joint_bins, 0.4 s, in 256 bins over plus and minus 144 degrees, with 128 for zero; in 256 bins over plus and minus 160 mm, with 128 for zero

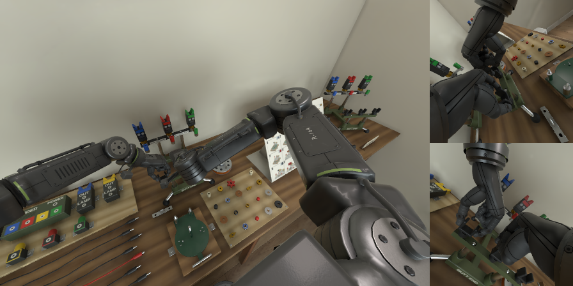R joints 93 39 -117 122 22 -74 104, 524 -113 997, 27 -2 -96, 96 0 27, 0, tips 18 37 68, 15 41 105, 5 36 63, -8 34 56, -19 33 50. L joints 85 16 -104 72 120 -47 -43, 529 -50 972, -11 0 -99, -7 100 0, 14, tips 13 -21 104, 13 -59 105, 5 -38 53, -8 -35 48, -18 -34 43. Torso joints 800. Base. Head -30 43. Camera 126 -42 1475, 63 -37 -68, -51 -86 0

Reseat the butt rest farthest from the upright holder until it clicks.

125 126 127 126 125 129 130 0 128 128 128 128 128 128 128 128 128 128 128 128 128 128 128 128 128 128 128 128 128 128 0 128 128 128 128 128 128 128 128 128 128 128 128 128 128 128 129 128 128 128 128 128
